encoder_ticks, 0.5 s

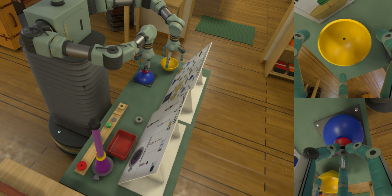R joints 85 -8 -87 75 -133 112 96, 466 140 93, 0 0 -100, -65 76 -1, 12, tips 0 -14 147, 12 7 146, -12 7 146. L joints 95 42 -106 78 -112 94 -82, 577 304 84, 0 0 -100, 0 -100 0, 133, tips 0 75 146, 64 -37 147, -64 -37 147. Torso joints 291. Base. Camera 810 -808 915, -21 64 -74, 92 38 7
3014,1952,1055,2898,533,3327,3138,12,0,-14,147,12,7,146,-12,7,146,3131,2521,847,2940,772,3119,1110,133,0,75,146,64,-37,147,-64,-37,147,291,0,0,2048

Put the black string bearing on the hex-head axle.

3010,1953,1053,2897,532,3325,3138,24,0,-21,147,16,10,146,-18,11,146,3130,2520,847,2939,772,3119,1109,133,0,75,146,65,-37,147,-65,-37,147,291,0,0,2048
